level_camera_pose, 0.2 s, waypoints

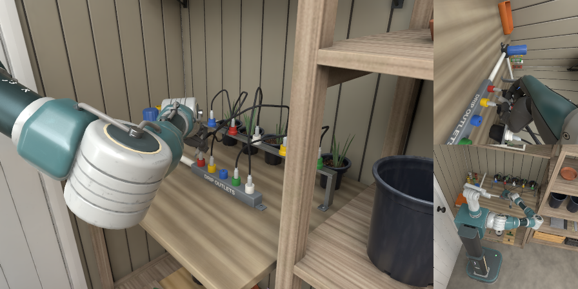R -44 365 785, 54 73 41, -60 -1 80, 0, tips 18 38 106, 18 57 108, 6 45 63, -10 43 56, -22 41 51. Base. Camera 480, -1 41 91, 100 2 0
R489591446554573541440499580000t500500500i500500500m500500500r500500500l500500500 B500500500

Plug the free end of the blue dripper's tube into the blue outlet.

R495592445567555550441498581000t505528476i508471475m500499500l501499501
